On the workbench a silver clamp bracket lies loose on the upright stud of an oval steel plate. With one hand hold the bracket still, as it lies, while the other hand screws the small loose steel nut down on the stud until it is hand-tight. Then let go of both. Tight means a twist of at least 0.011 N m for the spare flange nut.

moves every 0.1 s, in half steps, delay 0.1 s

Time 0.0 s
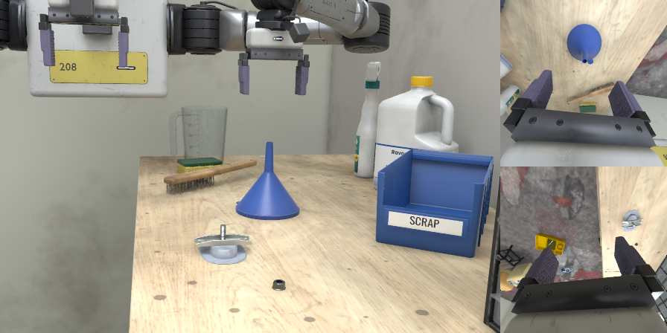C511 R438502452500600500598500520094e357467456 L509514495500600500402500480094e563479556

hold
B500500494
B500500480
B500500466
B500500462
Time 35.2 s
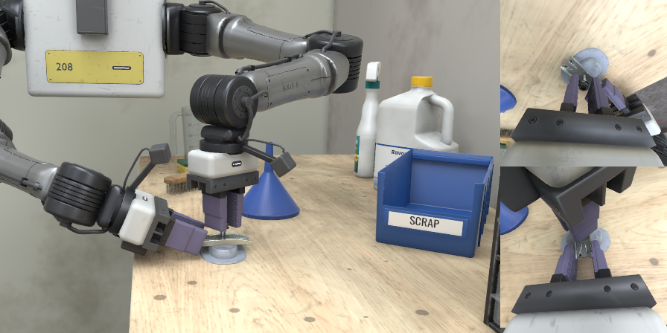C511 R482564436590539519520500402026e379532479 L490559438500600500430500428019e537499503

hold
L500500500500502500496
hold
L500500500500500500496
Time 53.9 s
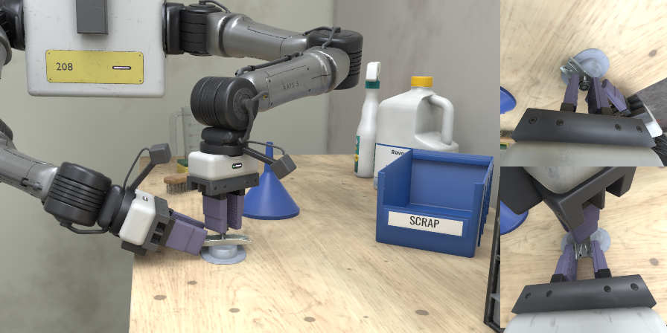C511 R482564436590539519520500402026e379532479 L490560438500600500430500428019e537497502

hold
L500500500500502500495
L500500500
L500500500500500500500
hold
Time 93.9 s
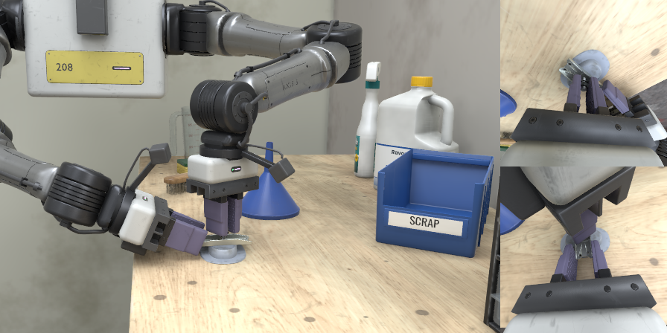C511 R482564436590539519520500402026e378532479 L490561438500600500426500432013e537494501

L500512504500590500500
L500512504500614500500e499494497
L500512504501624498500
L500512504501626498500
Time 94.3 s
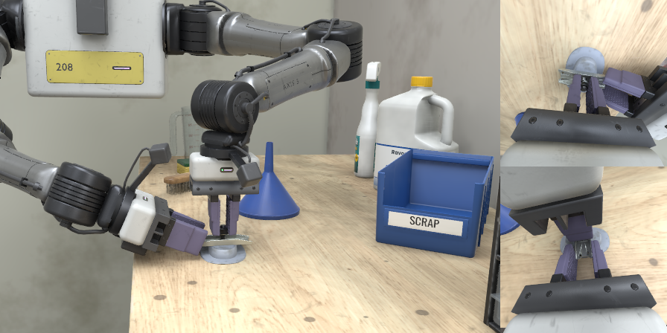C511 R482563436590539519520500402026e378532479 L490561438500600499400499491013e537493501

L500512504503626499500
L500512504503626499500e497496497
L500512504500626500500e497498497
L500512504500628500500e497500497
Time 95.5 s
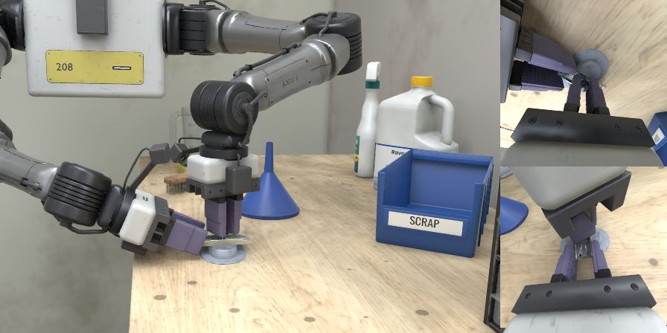C511 R482563436590539519520500402026e379532479 L490561438500600500586500551013e537490500

L500512504500626500500
L501508503501600498500
L500504500501552498500
L500500500
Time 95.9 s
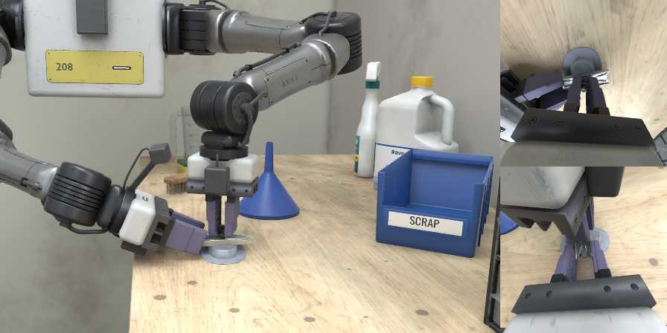C511 R482563436590539519520500402026e379532479 L490561438500600500597500477013e537490500

hold
hold
L500500500500500500510
L500500500500500500506
hold
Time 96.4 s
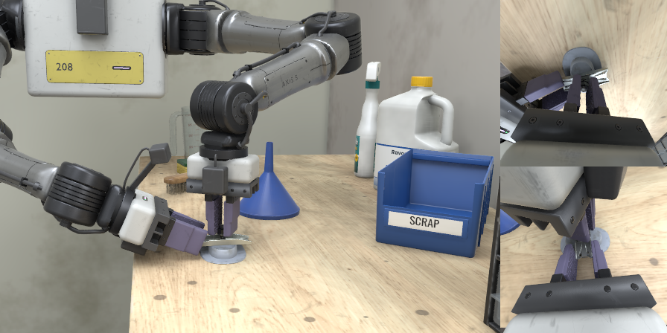C511 R482563436590539519520500402026e378532479 L490561438500600500597500475013e536490500

hold
L500500500500492500500
L500500500500454500500e500496500
L500500500500412500500
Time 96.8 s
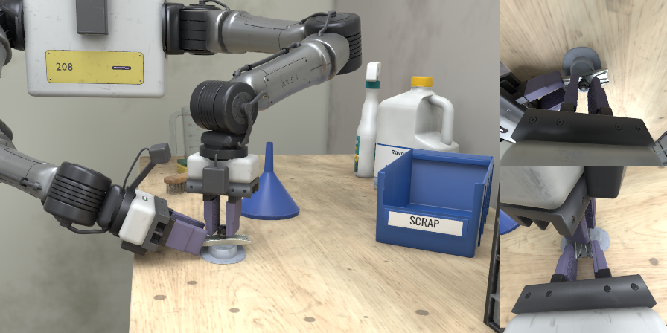C511 R482563436590539519520500402026e378532479 L490561438500600500598500480019e536490500

L501500498500390500500
L500502500500384500500e500502500
L500500500500382500500
L500498500500384500500
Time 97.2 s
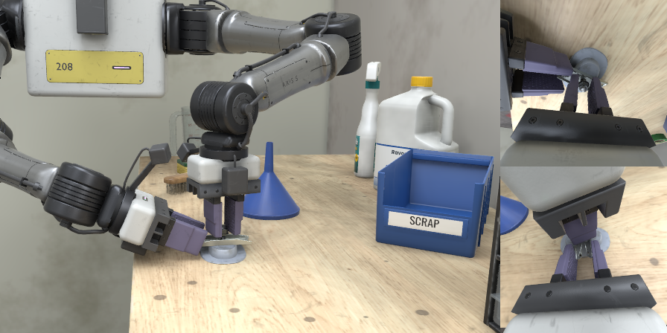C511 R482564436590539519520500402026e379532479 L490561438500600500584500555019e536490500

L500500500500384500500e500500500
L500500500500384500500
L500500500500384500500
L500500500500384500500
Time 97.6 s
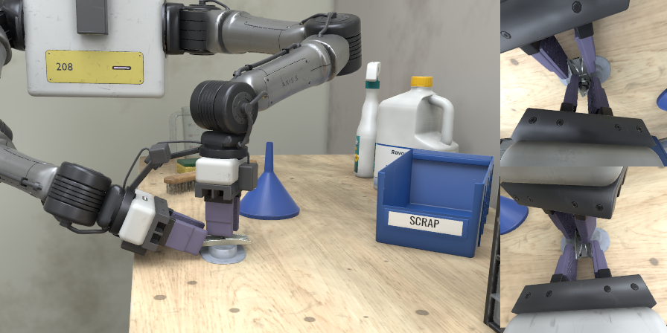C511 R482563436590539519520500402026e378532479 L490561438500600500515500599019e536490500

L500500500500384500500e500502500
L500500500500382500500
L500500500500384500500
L500500500500384500500e501504503
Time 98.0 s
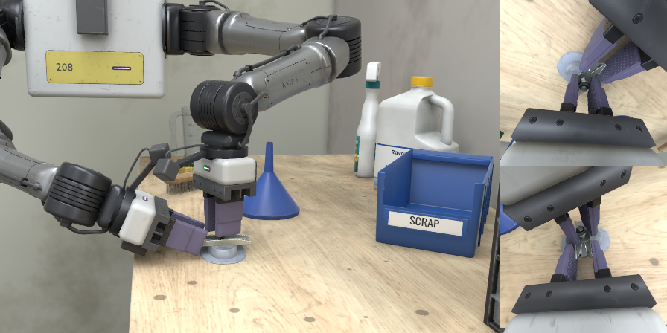C511 R482564436590539519520500402026e378532479 L490561438500600500437500577019e537492501

L500502500500384500500
L500500500500382500500
L500500500500382500500e500504500
L500500500500384500500
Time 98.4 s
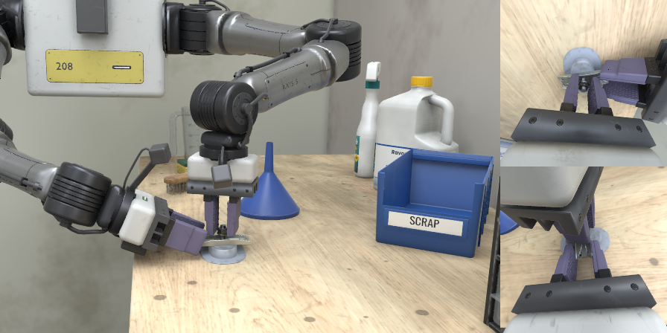C511 R482564436590539519520500402026e379532479 L490561438500600500400500505019e537493501

L500500500500384500500
L502500501500392500500e500502500
L500500500500430500500
L501500498500472500500
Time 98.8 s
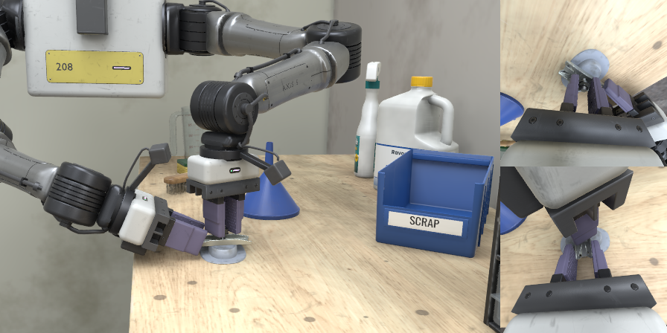C511 R482564436590539519520500402026e379532479 L490561438500600500426500433019e537494501

L500500500
hold
L500500500500502500495
hold
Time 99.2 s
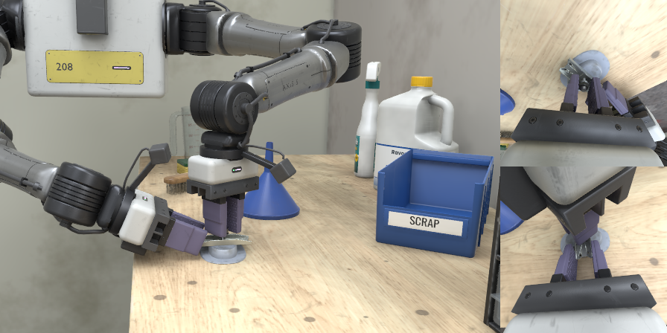C511 R482564436590539519520500402026e379532479 L490561438500600500430500429019e537494501

hold
hold
L499500502500500500495
hold
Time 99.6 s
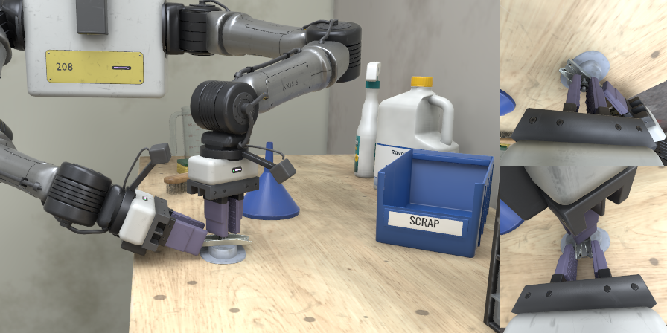C511 R482564436590539519520500402026e379532479 L490561438500600500429500429014e537494501

L500500500500502500496
L499506502500516500496
L498510504500536500500
L500512504500574500500
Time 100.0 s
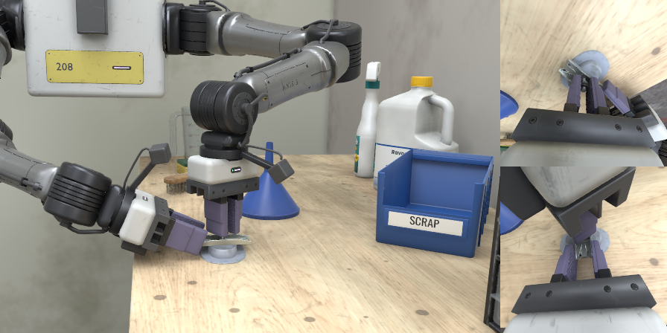C511 R482563436590539519520500402026e379532479 L490561438500600500424500435013e537494501

L500512504500606500500e500500500
L500512504500622500500e499494497
L500512504500624500500e499496497
L500512504501626498500e500498500
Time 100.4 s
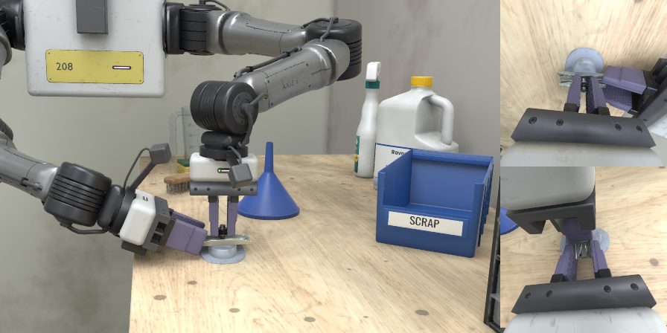C511 R482563436590539519521500402026e379532479 L490561438500600499400500503013e537493501

L500512504501626498500e497498497
L500512504503626499500
L502512505503626499500
L502512505500626500500
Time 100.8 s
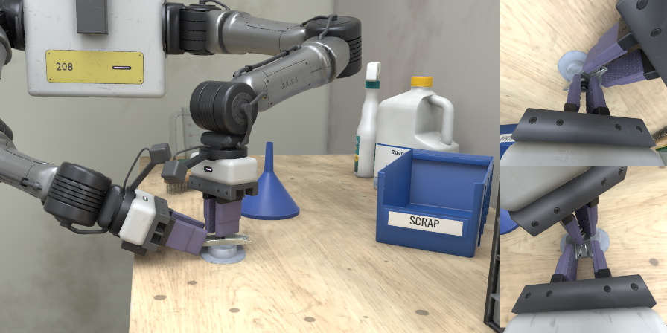C511 R482563436590539519521500402026e379532479 L490561438500600500440500580013e537492501

L502512505500626500500e500500500
L503512503501626498500e497496497
L503512503501626498500e497498497
L500512504501626498500e497500497
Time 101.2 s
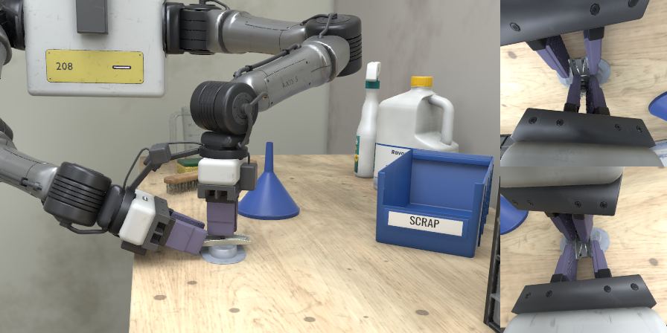C511 R482563436590539519520500402026e379532479 L490561438500600500525501597013e537491501

L500512504501626498500e500498500
L500512504501626498500e497498497
L501512503502626501500e497498497
L501512503502626501500
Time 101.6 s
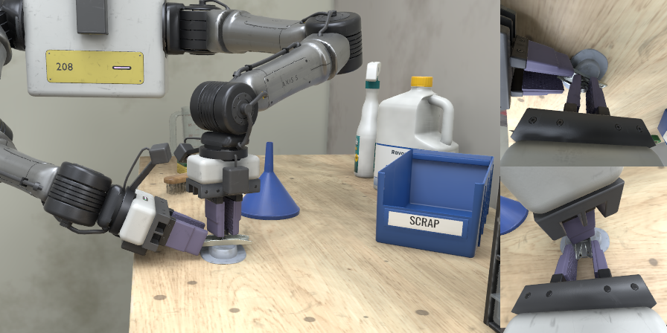C511 R482563436590539519520500402026e379532479 L490561438500600500591500540013e537490500

L501510503500618500500
L499506502500576500500
L500502500501530498500
L500500500
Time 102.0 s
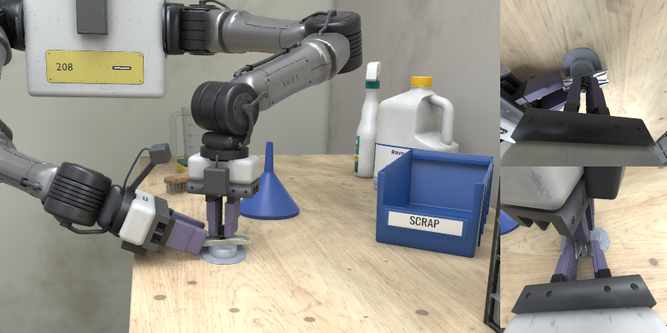C511 R482564436590539519520500402026e379532479 L490561438500600500597500475013e536490500

hold
hold
L500500500500500500510
L500500500500500500506
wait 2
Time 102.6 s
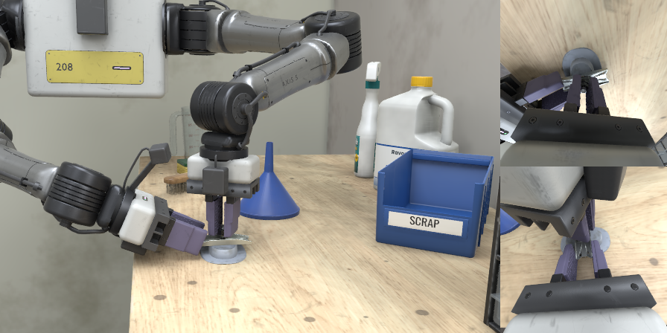C511 R482563436590539519520500402026e378532479 L490561438500600500597500475016e536490500

L500500500500494500500
L500500500500454500500
L500500500500410500500e500498500
L500500500500388500500
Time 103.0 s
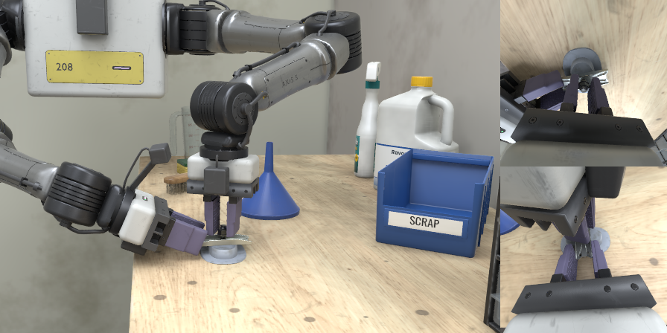C511 R482563436590539519520500402026e378532479 L490561438500600500599500487019e536490500

L498500499500384500500
L500500500500384500500e500502500
L500500500500384500500
L500498500500384500500
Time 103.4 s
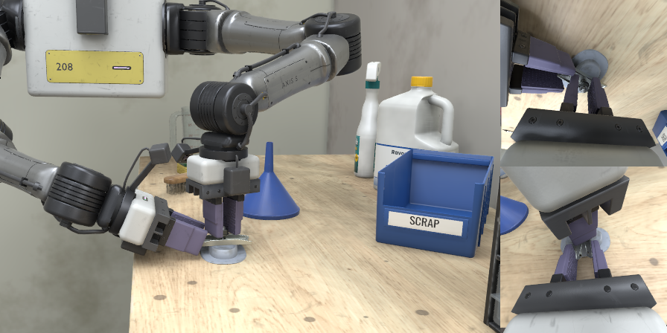C511 R482564436590539519520500402026e379532479 L490562438500600500578500563019e536490500

L500502500500384500500e500502500
L500500500500382500500
L500500500500382500500
L500500500500384500500
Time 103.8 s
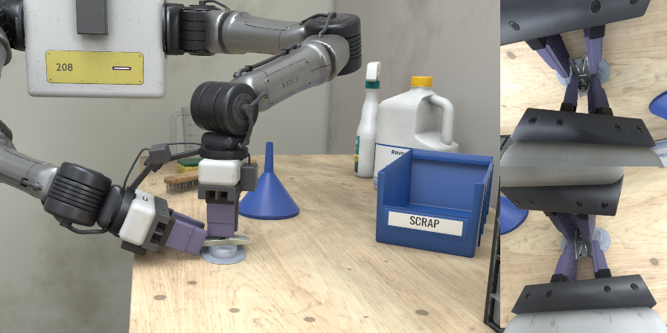C511 R482564436590539519520500402026e378532479 L490561438500600500505500600019e536491500

L500500500500384500500e500500500
L500500500500384500500
L500500500500384500500
L500500500500384500500e500502500
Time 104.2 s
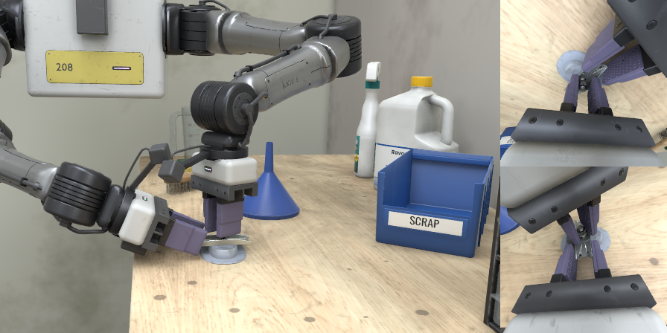C511 R482563436590539519520500402026e378532479 L490561438500600500429500571019e537491501

L500500500500384500500
L500500500500384500500
L500500500500384500500
L500500500500384500500e501502503
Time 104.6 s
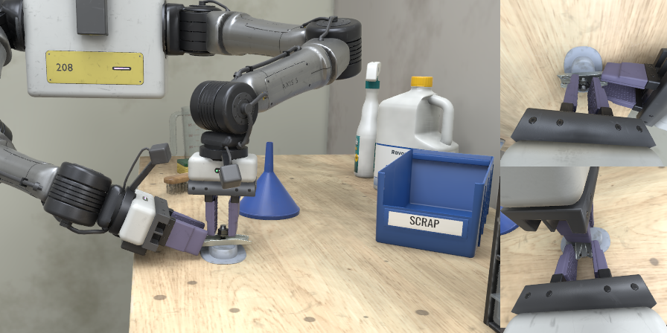C511 R482564436590539519520500402026e378532479 L490561438500600500400500494019e537493501

L501500498500392500500
L501500498500430500500
L500502500500472500500
hold
